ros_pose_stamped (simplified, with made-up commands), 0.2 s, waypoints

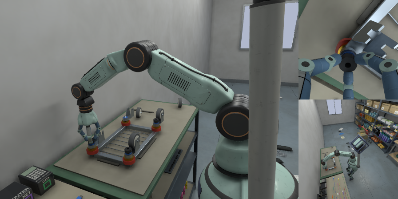R 621 -34 104, 0 1 -100, -99 -14 0, 26, tips 0 -22 146, 18 10 146, -18 11 147. Base. Camera 4 633 607, 38 -86 -34, -92 -39 -4
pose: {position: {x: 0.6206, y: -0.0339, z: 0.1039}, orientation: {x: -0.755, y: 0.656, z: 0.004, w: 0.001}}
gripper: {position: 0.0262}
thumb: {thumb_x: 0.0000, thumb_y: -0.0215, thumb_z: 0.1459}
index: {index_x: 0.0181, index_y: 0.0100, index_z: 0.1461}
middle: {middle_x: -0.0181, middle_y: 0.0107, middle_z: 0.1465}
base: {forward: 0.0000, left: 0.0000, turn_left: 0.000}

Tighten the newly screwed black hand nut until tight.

pose: {position: {x: 0.6209, y: -0.0340, z: 0.1038}, orientation: {x: -0.756, y: 0.655, z: 0.003, w: 0.001}}
gripper: {position: 0.0114}
thumb: {thumb_x: 0.0000, thumb_y: -0.0106, thumb_z: 0.1416}
index: {index_x: 0.0038, index_y: 0.0029, index_z: 0.1391}
middle: {middle_x: -0.0041, middle_y: -0.0012, middle_z: 0.1395}
base: {forward: 0.0003, left: -0.0007, turn_left: 0.000}
